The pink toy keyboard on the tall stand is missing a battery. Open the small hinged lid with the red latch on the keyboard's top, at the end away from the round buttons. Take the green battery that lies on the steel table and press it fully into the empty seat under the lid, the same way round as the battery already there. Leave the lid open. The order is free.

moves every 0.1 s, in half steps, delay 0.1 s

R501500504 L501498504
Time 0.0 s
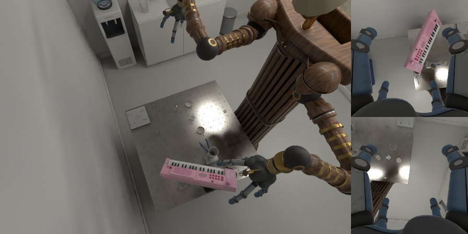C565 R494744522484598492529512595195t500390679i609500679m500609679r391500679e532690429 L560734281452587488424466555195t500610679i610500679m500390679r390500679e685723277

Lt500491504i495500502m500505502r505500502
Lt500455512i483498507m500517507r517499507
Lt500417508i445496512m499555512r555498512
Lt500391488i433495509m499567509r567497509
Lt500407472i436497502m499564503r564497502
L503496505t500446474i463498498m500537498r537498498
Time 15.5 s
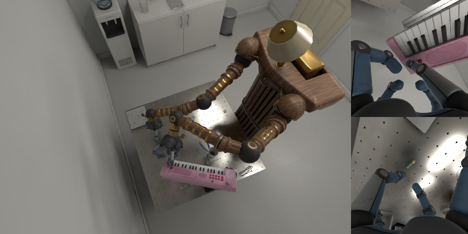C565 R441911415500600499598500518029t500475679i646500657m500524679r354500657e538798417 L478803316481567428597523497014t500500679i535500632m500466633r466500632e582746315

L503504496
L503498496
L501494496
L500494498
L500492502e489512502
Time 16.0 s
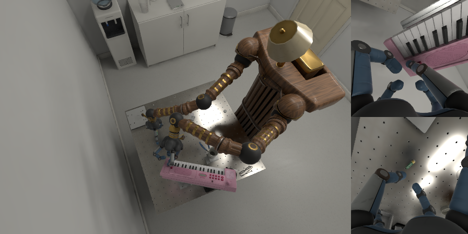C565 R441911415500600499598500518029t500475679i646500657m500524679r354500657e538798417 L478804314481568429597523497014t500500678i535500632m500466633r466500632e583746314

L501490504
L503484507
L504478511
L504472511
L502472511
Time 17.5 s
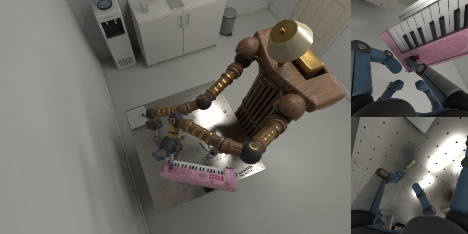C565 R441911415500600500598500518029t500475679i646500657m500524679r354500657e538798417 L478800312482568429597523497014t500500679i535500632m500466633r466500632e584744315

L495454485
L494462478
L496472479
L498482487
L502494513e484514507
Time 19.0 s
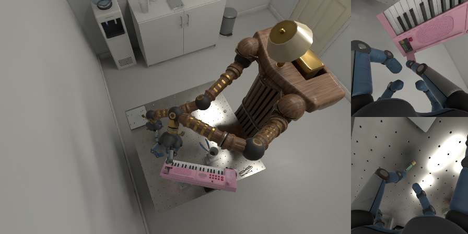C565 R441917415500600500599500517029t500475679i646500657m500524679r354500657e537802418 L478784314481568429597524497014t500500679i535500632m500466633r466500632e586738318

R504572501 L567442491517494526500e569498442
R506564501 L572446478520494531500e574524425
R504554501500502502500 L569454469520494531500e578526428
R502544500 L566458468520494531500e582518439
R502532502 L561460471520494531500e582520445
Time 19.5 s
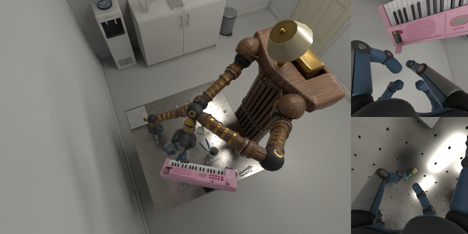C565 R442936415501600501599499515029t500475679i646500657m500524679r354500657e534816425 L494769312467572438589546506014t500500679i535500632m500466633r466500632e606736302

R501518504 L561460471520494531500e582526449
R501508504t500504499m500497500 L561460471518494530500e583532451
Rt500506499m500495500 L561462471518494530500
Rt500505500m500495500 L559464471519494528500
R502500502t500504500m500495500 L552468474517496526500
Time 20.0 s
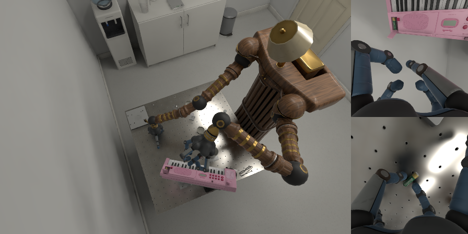C565 R442941415500600501599500514026t500477679i646500657m500523679r354500657e533820427 L508760304451570449573565520014t500500679i535500632m500466633r466500632e630742288

Rt500504500m500495500 L545472480514496521500
Rt500505500m500495500 L536478485511496516500
Rm500495500 L526482491507498514500
Rt500504500m500495500 L517488495504500509500
Rt500501499m500497498r501500501 L513492498503500505500
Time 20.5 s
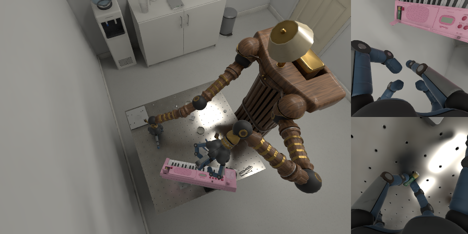C565 R442941415500600500599500515010t500485679i646500657m500515679r354500657e533820428 L521752297438565457556576533014t500500679i535500632m500466633r466500632e646750281

Rt500504497i497500503m500493496r504500503 L506494499
Rt500507495i494500505m500489493r507500506
Rt500508496i492500506r508500506
Ri492500506r508500506
Ri492500506r508500506 L503498505
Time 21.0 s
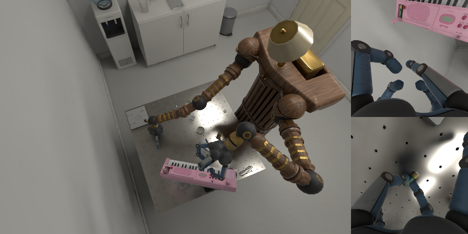C565 R441941415500600500599500515008t500486678i641500662m500514678r360500662e533820428 L522751296436564458555577534014t500500679i535500632m500466633r466500632e648752281

Ri492500505r508500505
R504498503i492500505r508500505
R504490503i492500505r508500505
R504478503i493500504r508500505
R502458502i493500504r508500505
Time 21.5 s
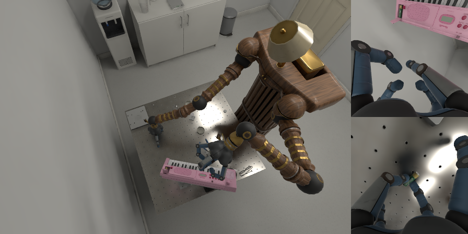C565 R442941415500600500599500515008t500486678i629500669m500514678r372500670e533820427 L522751296436564457555577534014t500500679i535500632m500466633r466500632e648752281

R504442503498500500500i493500504r509500504
R507424493493502503500
R516414483487504505500t500507496i494500503r506500502
R522404470480506506500i495500503
R528402463476506507500
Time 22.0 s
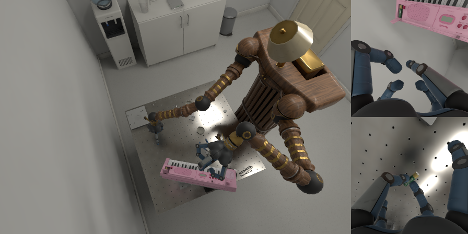C565 R443924412497600494599503513008t500486678i620500675m500514678r383500676e538804418 L522751296436564457555577534014t500500679i535500632m500466633r466500632e648752281

R531404457473508511500
R533406456471508513500
R536408454469508512500
R536410454467510510500e547436477
R534412452469510510500e550454475
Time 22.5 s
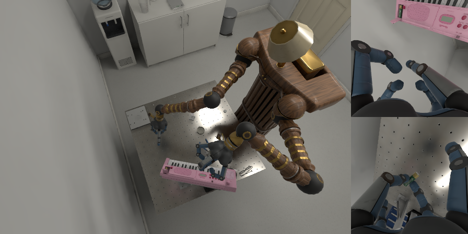C565 R451898399484594469598517503008t500486678i616500677m500514678r385500676e549775408 L522751296436564458555577534014t500500679i535500632m500466633r466500632e648751281

R535412450470508508500e554466474
R535408450472506507500e551468478
R535412450474506505500e556478477
R533410449475506503500e555476480
R535412450477506502500e555486480
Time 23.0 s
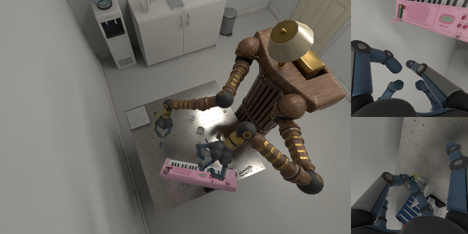C565 R459873384473581447596525489008t500486678i616500677m500514678r385500676e566763401 L522751296436564457555577534014t500500679i535500632m500466633r466500632e648751281

R533410449480504498500e549476488
R533412449483502494500e547478489
R533410449485502493500e545486489
R535412448485502491500e548500485
R533410447488500489500e538494491
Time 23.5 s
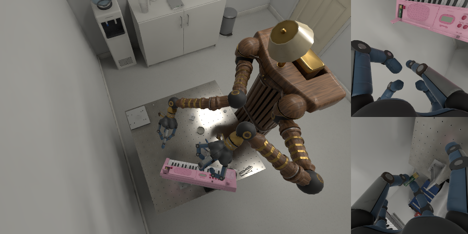C565 R468848369472571435596520481008t500486678i616500677m500514678r385500676e582756397 L522751296436564457555577534014t500500679i535500632m500466633r466500632e648751281

R533410447490500488500e536494493
R531408447491500486500e528504491
R531410447493498484500e520504494
R529412445493498484500e513504496
R526414440493498486500e506502499
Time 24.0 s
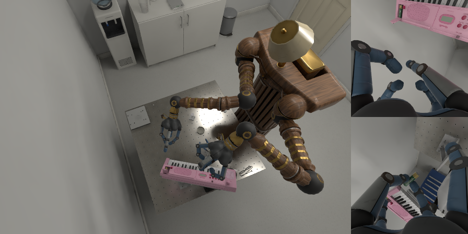C565 R477823353480568429597506479008t500486678i616500677m500514678r385500676e593754394 L522751296436564457555577534014t500500679i535500632m500466633r466500632e648751281

R523418435493498486500e499490504
R520420433494498489500e491496502
R511428427494498491500e484512499
R504442419495498493500e475512501
R495460424e469508504
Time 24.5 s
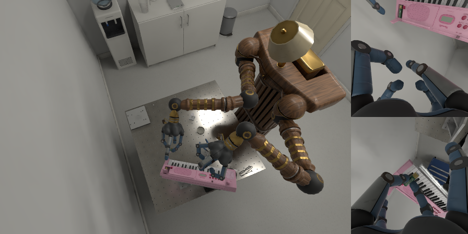C565 R482801333489566426598494480008t500486678i616500677m500514678r385500676e594753394 L522751296436564457555577534014t500500679i535500632m500466633r466500632e648751281

R489472433496500499500e467512503
R488482447
R492486460
R495488473
R497492485
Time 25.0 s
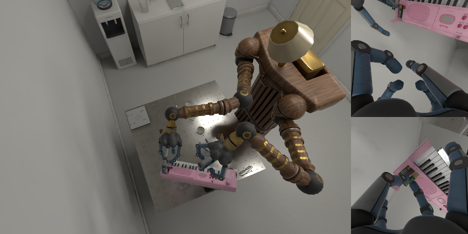C565 R479794315491566425598491480008t500486678i616500677m500514678r385500676e587755395 L522751296436564457555577534014t500500679i535500632m500466633r466500632e648751281

R501496496
hold
hold
hold
hold
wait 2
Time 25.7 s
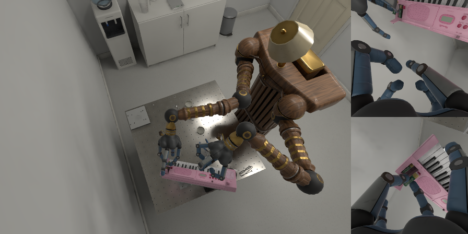C565 R479793313490565425598491480008t500486678i616500677m500514678r385500676e586755396 L522751296436564457555577534014t500500679i535500632m500466633r466500632e648751281

R498500491515500499500
R496504479525498497500
R496510477519498498500
R497514483506500499500
R500510490
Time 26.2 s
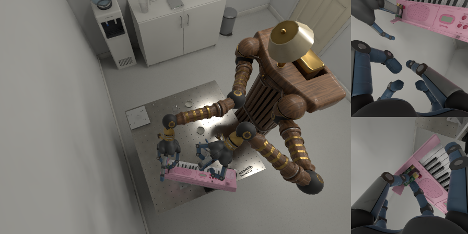C565 R478796308492575434598492480008t500486678i616500677m500514678r385500676e579757397 L522751296436564457555577534014t500500679i535500632m500466633r466500632e648751281

R503504496
R504502499
R502502500t500506497m501493496
R500502502t500502499m500497499
Rt500499500m500501500
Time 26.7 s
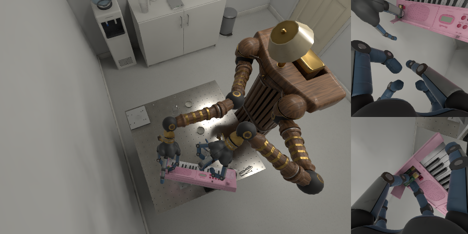C565 R478798306492574434598492480008t500486678i616500677m500514678r385500676e578759397 L522751296436564457555577534014t500500679i535500632m500466633r466500632e648751281

Rt500498500m500501500
Rt500498500m500502500
R503498505t500498500m500502500
Rt500497500i504500498m500504500r496500498
Rt500497500m500505500
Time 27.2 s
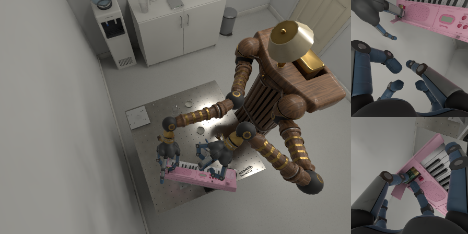C565 R477798306492574433598492480013t500483679i616500677m500516678r385500676e578759397 L522751296436564457555577534014t500500679i535500632m500466633r466500632e648751281

Rm500503500
Ri513500493r486500493
Rt500499500i517500490r482500490
Ri516500490m500501500r479500487
Ri515500489r485500489
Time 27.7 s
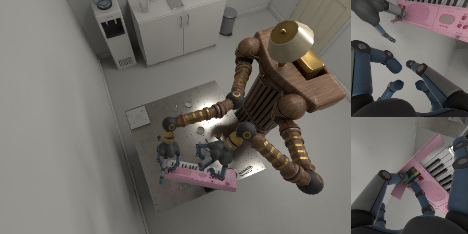C565 R477798306492574433598492480019t500480679i632500669m500519678r368500668e578759397 L522751296436564457555577534014t500500679i535500632m500466633r466500632e648751281

Ri511500491r490500492
Ri508500493
R501496506t500496500m500503500r497500498
R493492513t500493500i502500498m500507500
R486488520
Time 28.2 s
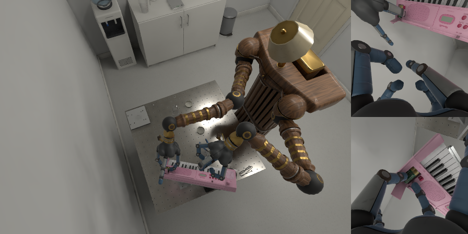C565 R477798306492574433598492480023t500478679i645500658m500521678r354500658e578759397 L522751296436564457555577534014t500500679i535500632m500466633r466500632e648751281

R478486518m500504501
R475488511
R478494506
R485500503
R494506499
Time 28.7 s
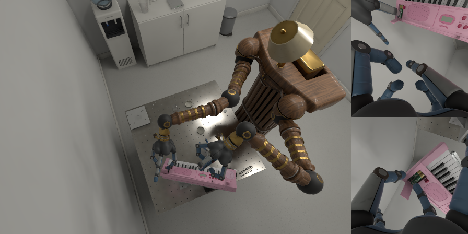C565 R471796309492574434598492480034t500473679i645500658m500527679r354500658e571758400 L522751296436564457555577534014t500500679i535500632m500466633r466500632e648751281

R503508495
R505510495
R505510495m500501500
R504510493
R504510493m500503501
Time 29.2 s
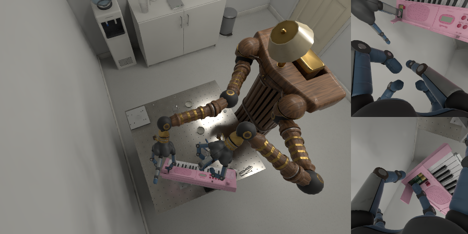C565 R471798307492574433598492480032t500473679i645500658m500525678r354500658e570760400 L522751296436564457555577534014t500500679i535500632m500466633r466500632e648751281

R503508496
R504504499
R504502501m500505502
hold
Rm500506503
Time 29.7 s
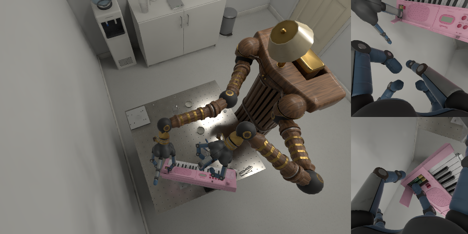C565 R470800305492574433598492480031t500473679i645500658m500524677r354500658e569761400 L522751297436564457555577534014t500500679i535500632m500466633r466500632e648751281

Rm500507503
R504500503m500508504
R504494511
R506482522t500496500m501513504
R509468535t500495500m501514503
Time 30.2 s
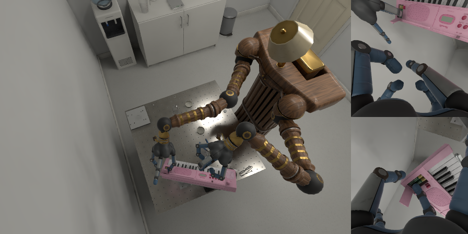C565 R470799306492574433598492480035t500473679i645500658m499528679r354500658e569761400 L522751296436564457555576534014t500500679i535500632m500466633r466500632e648751281

R511456545m501506500
R520448553m500499498
R526440554t500499500m500495498
R530444545
R530450533 L502498502
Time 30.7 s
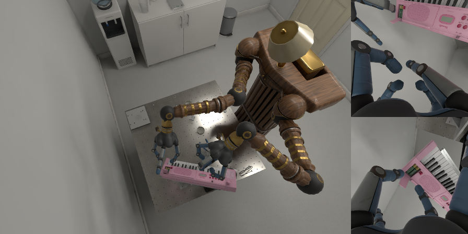C565 R475786318492574433598492479046t500468679i645500658m500534679r354500658e579752399 L522751297436564458555577534014t500500679i535500632m500466633r466500632e648751281

R525460526
R520470520
R515478515
R510484512
hold
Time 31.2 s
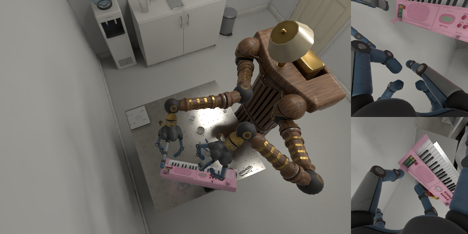C565 R481778323492574433598492480045t500468679i645500658m500532679r354500658e586746399 L522751296436564458555577534014t500500679i535500632m500466633r466500632e648751281

hold
hold
L501498504
hold
hold
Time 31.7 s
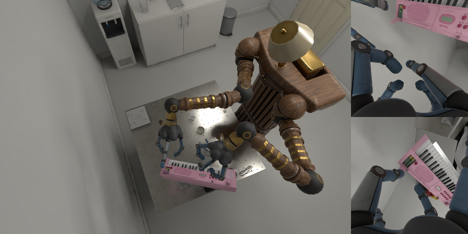C565 R481778323492574433598492480045t500468679i645500658m500532679r354500658e586745399 L522751296436564458555577534014t500500679i535500632m500466633r466500632e648751281

hold
hold
hold
hold
hold
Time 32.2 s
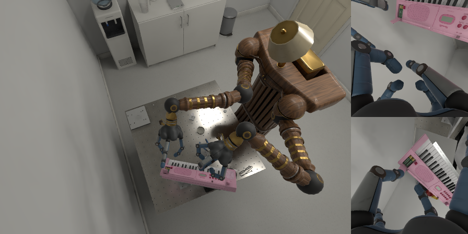C565 R481778323492574433598492480045t500468679i645500658m500532679r354500658e586745399 L522751296436564457555577534014t500500679i535500632m500466633r466500632e648751281

done
